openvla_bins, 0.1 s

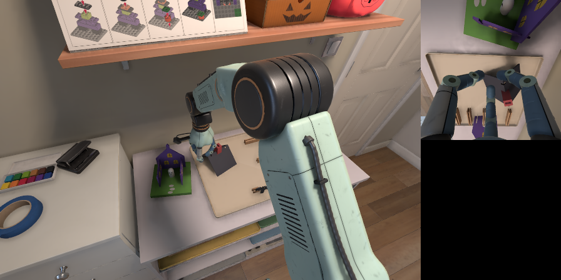R -33 60 757, -1 71 70, 14 -70 70, 26, tips 0 -22 147, 18 10 146, -18 10 147. Base. Camera 710, 0 -71 -70

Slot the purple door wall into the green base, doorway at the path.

145 122 130 128 138 137 54 128 128 128 128 128 128 128 128 128 128 128 128
